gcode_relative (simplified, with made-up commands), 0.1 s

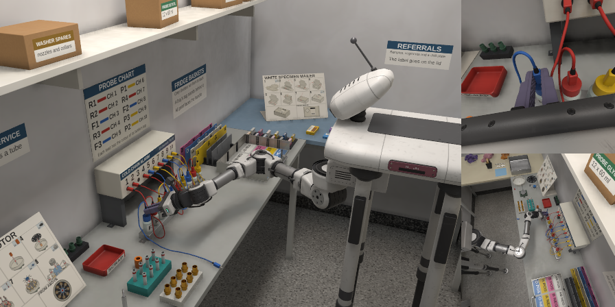R 888 212 973, 89 20 -41, 22 -98 0, 11. Base. Camera 18 1495 1934, 34 -84 -43, -93 -38 0

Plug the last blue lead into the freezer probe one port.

G91 G1 X-0.1 Y0.4 Z-2.1 A0.0 B0.0 C0.0 S0.0
